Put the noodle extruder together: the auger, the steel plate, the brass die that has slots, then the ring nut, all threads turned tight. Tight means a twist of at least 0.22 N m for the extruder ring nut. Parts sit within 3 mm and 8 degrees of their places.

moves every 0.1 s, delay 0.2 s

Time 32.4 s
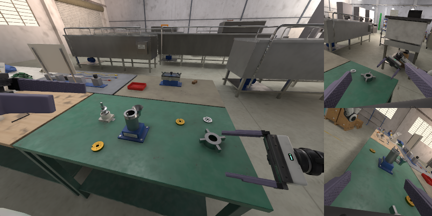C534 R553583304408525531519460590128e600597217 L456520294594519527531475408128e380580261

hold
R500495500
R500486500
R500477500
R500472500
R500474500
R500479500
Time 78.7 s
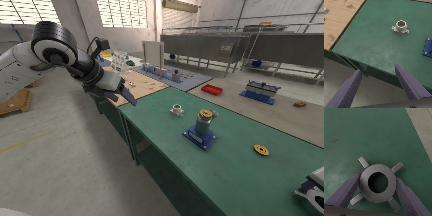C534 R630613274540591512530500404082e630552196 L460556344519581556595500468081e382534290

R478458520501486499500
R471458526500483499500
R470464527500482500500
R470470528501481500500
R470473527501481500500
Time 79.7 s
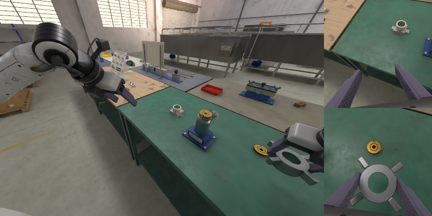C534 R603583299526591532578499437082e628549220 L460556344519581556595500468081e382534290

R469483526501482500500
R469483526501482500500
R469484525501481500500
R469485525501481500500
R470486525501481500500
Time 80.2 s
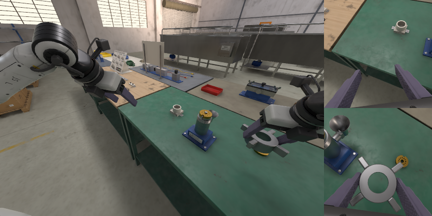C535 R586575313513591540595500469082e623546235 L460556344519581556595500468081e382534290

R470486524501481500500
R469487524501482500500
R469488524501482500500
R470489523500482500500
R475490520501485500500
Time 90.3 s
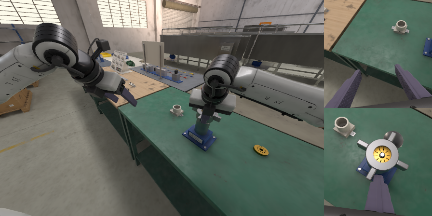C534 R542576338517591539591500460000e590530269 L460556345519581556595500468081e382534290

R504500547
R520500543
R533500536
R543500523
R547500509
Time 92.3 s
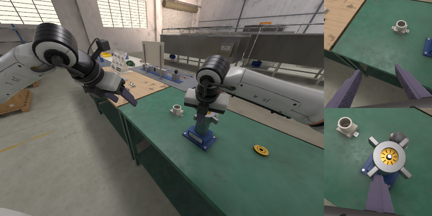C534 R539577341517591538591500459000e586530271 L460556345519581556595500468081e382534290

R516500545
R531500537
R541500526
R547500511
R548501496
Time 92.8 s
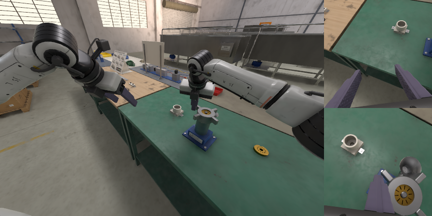C534 R542577364517591538592500460000e571528276 L460556345519581556595500468081e382534290

R544501481
R537500469
R522500459
R508501454
R495501457
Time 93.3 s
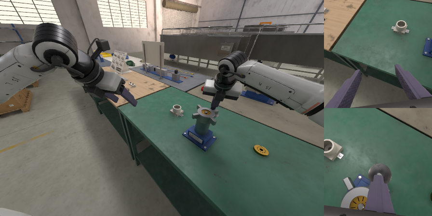C534 R566577359517591539592500460000e591530269 L460556345519581556595500468081e382534290

R487501464
R482501475
R483501485
R489500493
R496500498
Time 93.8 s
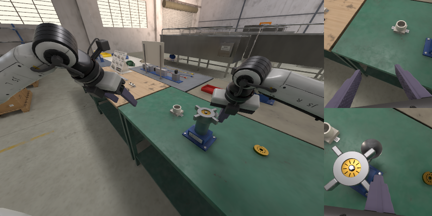C534 R563577339517590539592500460000e604531260 L460556345519581556595500468081e382534290

hold
hold
R494500499
R489500497
R487500496
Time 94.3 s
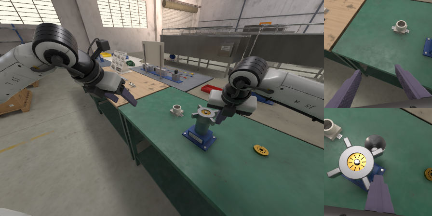C534 R560577337517591539591500460000e603531261 L460556345519581556595500468081e382534290

R487500496
R487500497
R486500498
R485500499
R486500500
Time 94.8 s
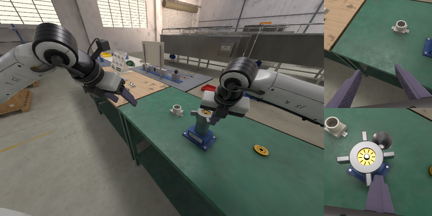C534 R553577335517591539591500460000e600531263 L460556345519581556595500468081e382534290

R487500501
R488500501
R490500501
R491500500
hold
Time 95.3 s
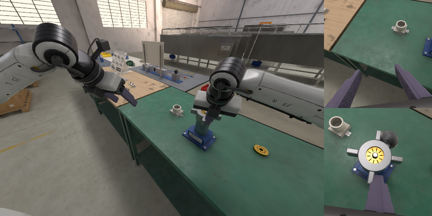C534 R548577336518590539591499459000e596530266 L460556345519581556595500468081e382534290

R493500499
hold
hold
R499496496
R504491493
R505481493
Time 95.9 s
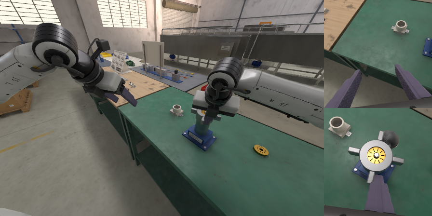C534 R548577336518590539591499458000e595530266 L460556345519581556595500468081e382534290

R503475493
R500476495
R499482497
R499491499
hold
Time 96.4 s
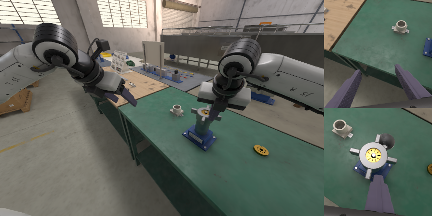C534 R549569333517591539592500460000e597526264 L460556345519581556595500468081e382534290

R500500500
hold
R500498500500500500540
R498491499500500500540
R496483497500500500540e497486499
R495475497500500500540e495476497
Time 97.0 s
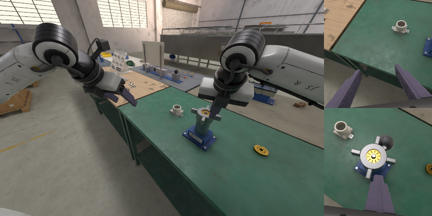C534 R549565332517591539592500460000e597524264 L460556345519581556595500468081e382534290

R494471497500500500540e493471496
R495475497500500500540e494474495
R497483497500500500540e496483496
R498492499500500500540
R500498500500500500522
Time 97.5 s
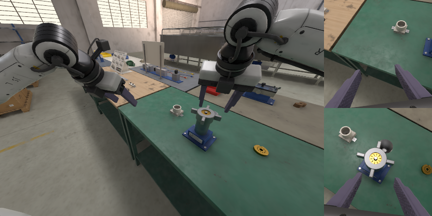C534 R546552331517591539592500460086e594513263 L460556345519581556595500468081e382534290

R500500500
hold
hold
hold
hold
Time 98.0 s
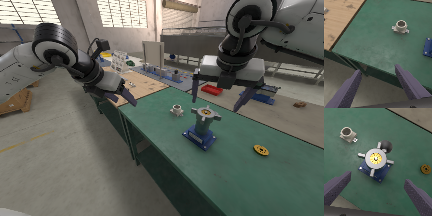C534 R546550330517591539592500460128e593511262 L460556345519581556595500468081e382534290

hold
hold
hold
hold
hold
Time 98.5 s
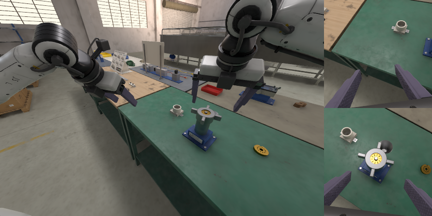C534 R546550330517591539592500460128e593511262 L460556345519581556595500468081e382534290

done
